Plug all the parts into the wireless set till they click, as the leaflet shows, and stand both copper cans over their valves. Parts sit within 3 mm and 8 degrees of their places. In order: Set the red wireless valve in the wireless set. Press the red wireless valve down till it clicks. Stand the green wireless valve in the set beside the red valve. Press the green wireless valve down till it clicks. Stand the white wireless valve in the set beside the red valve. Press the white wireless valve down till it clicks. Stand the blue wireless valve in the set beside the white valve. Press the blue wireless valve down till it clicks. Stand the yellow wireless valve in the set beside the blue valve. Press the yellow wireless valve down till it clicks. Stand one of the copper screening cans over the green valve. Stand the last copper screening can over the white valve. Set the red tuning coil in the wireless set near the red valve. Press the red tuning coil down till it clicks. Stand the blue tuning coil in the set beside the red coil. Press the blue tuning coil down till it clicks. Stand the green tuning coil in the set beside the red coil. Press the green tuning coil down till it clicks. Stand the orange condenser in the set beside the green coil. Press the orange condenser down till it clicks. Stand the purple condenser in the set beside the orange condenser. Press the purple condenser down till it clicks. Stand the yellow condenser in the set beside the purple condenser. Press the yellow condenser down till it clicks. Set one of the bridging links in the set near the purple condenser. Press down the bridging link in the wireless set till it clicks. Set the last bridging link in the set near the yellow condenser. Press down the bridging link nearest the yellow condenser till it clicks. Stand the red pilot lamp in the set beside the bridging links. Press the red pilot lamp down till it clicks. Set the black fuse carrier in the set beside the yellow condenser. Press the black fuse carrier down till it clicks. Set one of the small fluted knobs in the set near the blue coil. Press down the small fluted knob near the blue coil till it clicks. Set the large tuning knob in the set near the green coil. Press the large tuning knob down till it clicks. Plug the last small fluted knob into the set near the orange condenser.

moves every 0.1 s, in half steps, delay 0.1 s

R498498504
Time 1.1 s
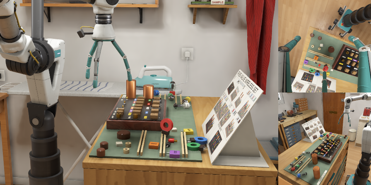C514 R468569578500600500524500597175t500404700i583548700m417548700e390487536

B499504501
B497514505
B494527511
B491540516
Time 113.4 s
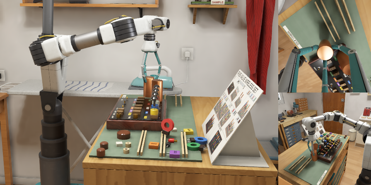C514 R514593726500600500541500409051t500469705i528518705m472517705e482526643

R497336492500514500500
R500348473500516500500e467428502
R504364448500516500500
R508388413500516500500e460446452
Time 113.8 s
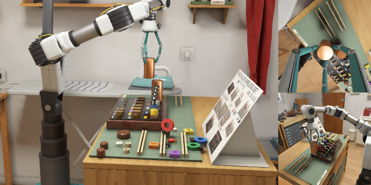C514 R514568725500600500534500406051t500469705i528518705m472517705e478513645

R512412383500516500500e455452427
R513440357500518500500e455470404
R514464345498518501500e448478394
R515482339498518501500e447488393
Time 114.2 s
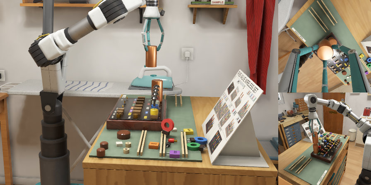C514 R516552708500600500525500403051t500469705i528518705m472517705e471505635

R516494338498516501500e447498395
R514500345500516500500e453510401
R512508356498514501500e457520410
R510516384498512501500
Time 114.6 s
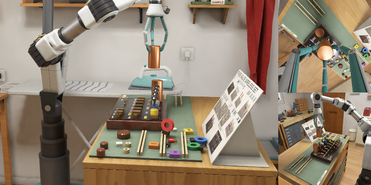C514 R519550681500600501516501401051t500469705i528518705m472517705e462504618

R507530414497508500500
R504552450497506500500
R501572477499506498500
R498576494
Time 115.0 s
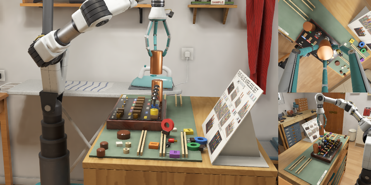C514 R521555665499600500510500401051t500469705i528518705m472517705e458508607

R498568501
R497544502
hold
hold
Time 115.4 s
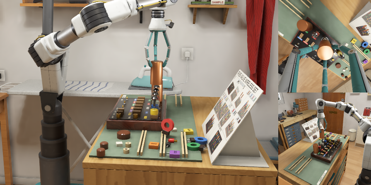C514 R521567663500600500508500400051t500469705i528518705m472517705e458513604

hold
R498498504
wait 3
R498496504
hold
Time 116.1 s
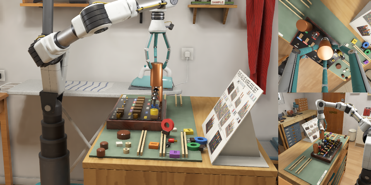C514 R521568664500600500508500400051t500469705i528518705m472517705e458514603

hold
R496496501
R494498499502500499500
R494504499
R496514501
R497528502
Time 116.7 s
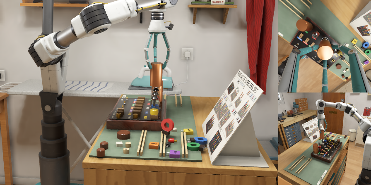C514 R520568663500600501508501400051t500469705i528518705m472517705e458514603

R498540504e499516488
R498550501e499516488
R497556502e501522487
R498560501
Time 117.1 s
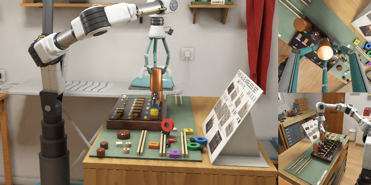C514 R520575663500600501508501400051t500469705i528518705m472517705e458516601

R497562502
R498560504
R497554502
R497544502
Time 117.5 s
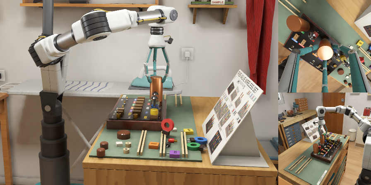C514 R520585663500600501508501400051t500469705i528518705m472517705e459520599

R498532501
R498518504
hold
hold
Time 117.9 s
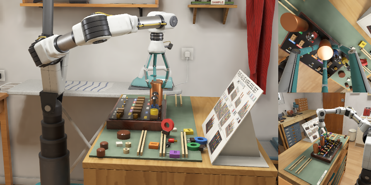C514 R520591663500600501508501400051t500469705i528518705m472517705e459523598

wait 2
R498498501499500498500
R497502500
R497504500
R496506501499500498500
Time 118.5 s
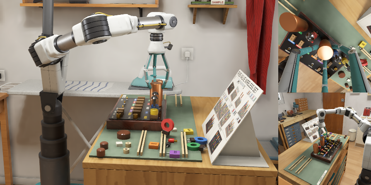C514 R520591663501600501508500400051t500469705i528518705m472517705e459523598

R497506502
R498506504
R498506504
R498506504
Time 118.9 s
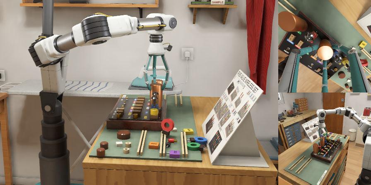C514 R520593663501600500508500400051t500469705i528518705m472517705e459524598

R497506502
R497506502
R498506501
R498506501
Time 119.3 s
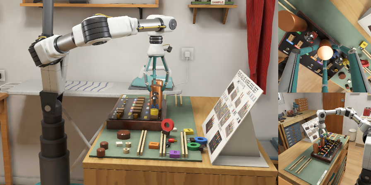C514 R520594663501600500508500400051t500469705i528518705m472517705e459524598

R498506501
R497506502
R498506504
R498506504
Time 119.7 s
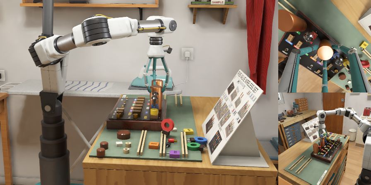C514 R520595663501600500508500400051t500469705i528518705m473518705e459525598

R498498501
hold
R498498501
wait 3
Rt500512498i485489497m515490497
Rt500479498i508504500m492504500
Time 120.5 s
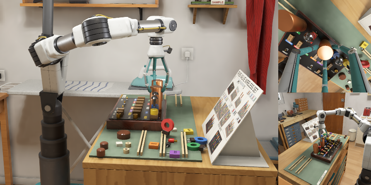C514 R520595663501600500508500400051t500469705i528518705m473518705e459525598

Rt500481498i511506500m489506500
Rt500481497i514509499m486509499
Rt500489497i505504498m494504498
Rt500502498i497498497m502498497
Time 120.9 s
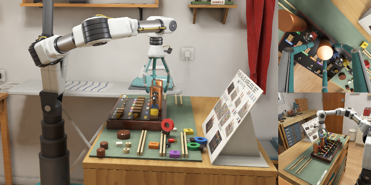C514 R520595663501600500508500400083t500449702i540524705m461524705e459525598

Rt500509498i494496496m505496496
Rt500512499m503497497
Rt500507499i499499498
Rt500504500
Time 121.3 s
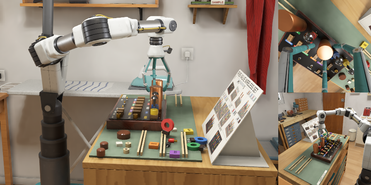C514 R520595663501600500508500400069t500457700i534521701m466520700e459525598

Rm500500499
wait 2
R497478502500506500500
R497456502502516499500i500500499
R497428502506536498500
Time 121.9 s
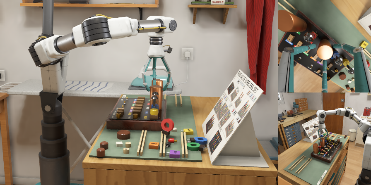C514 R520594663501600500507500400067t500460700i534521700m466520699e459525598

R496414498508556497500
R498422480510568497500
R500440456512574499500
R502462427516586501500e447502450
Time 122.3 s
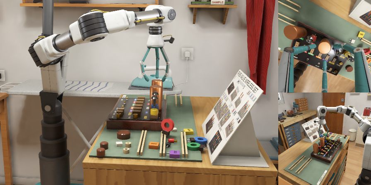C514 R520582662503600504477505403067t500460700i534520699m466520699e456521597

R501476406518600502500e434508439
R502486393521612505500
R499490390522618506500
R500494391524622510500
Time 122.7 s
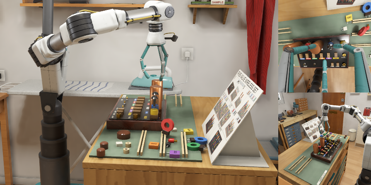C514 R521578647506599512429513431067t500460700i534520699m466520699e447521588

R502496393525622514500
R501498396526622516500e437528454
R502498397528622519500e442524460
R501500398528622522500
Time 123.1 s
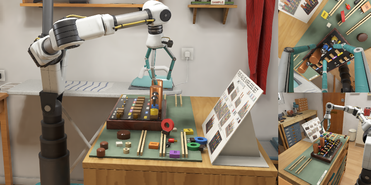C514 R522578630510597521401512493067t500460700i534520699m466520699e436526579

R501500398530620525500
R501504398532618527500
R502508397534618530500
R502512397533616533500
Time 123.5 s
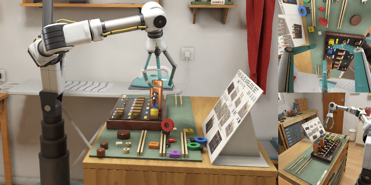C514 R523578613514594530418494557067t500460700i534520699m466520699e428530574

R502520397535616534500e471522484
R500530401536612536500
R499544407537610538500
R499566430536604540500
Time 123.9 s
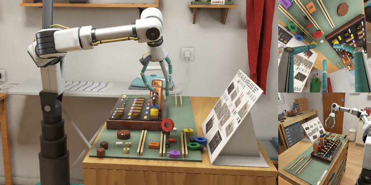C514 R523582597518591538471468590067t500460700i534520699m466520699e423534571

R499588454536598540500
R500606480534592540500
R499614496532586538500
R500600507524564530500
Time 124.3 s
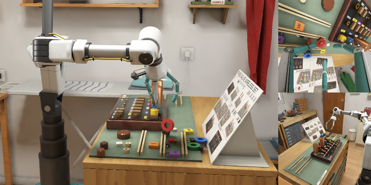C514 R524596590521586546530450581067t500460700i534520699m466520699e420540569

R501580512516542518500
R501546512509520509500
R501522509
R499506506
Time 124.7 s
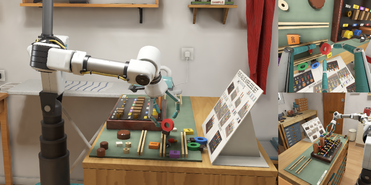C514 R524609591523584549553447566067t500460700i534520699m466520699e418545568

hold
hold
hold
Rt500520500i502501500m498501500
Rt500527496
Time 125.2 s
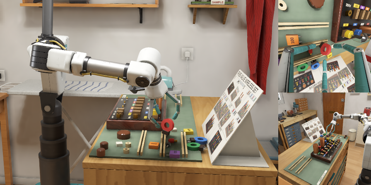C514 R525610591523584549553447566067t500460700i534521699m465520699e418546568

Rt500533491
Rt500532488
Rt500530486
Rt500528483
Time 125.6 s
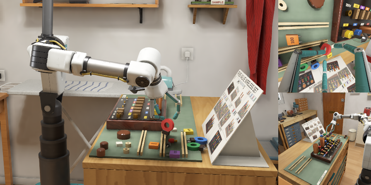C514 R525610591523584549553447566045t500503689i536521699m464521699e418546568

Rt500526481
Rt500523482
Rt500519486
Rt500517488
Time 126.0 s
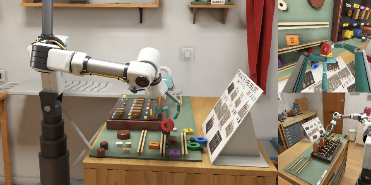C514 R525610591523584549553447566067t500537666i536521699m464521699e418546568

Rt500514490
hold
hold
hold
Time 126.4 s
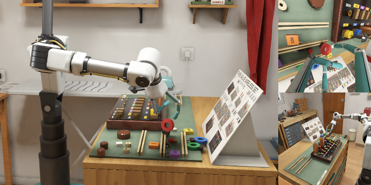C514 R525610591523584549553447566078t500553654i536521699m464521699e418546568

R501502504500500503500
R505510506499500506500
R509522509497502510500e531494509
R510530510497502512500e538492515
R507538513498502511500
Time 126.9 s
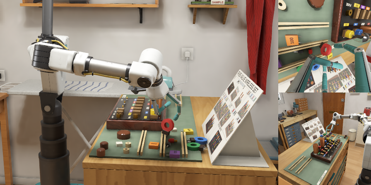C514 R525611592521585549555449566078t500553654i536521699m464521699e421545568

R505538514
R501534512
R500526510
hold
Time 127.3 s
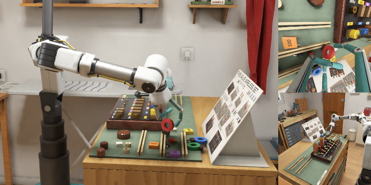C514 R526618593517586548558452566078t500553654i536521699m464521699e425545570

R499506506
hold
hold
hold
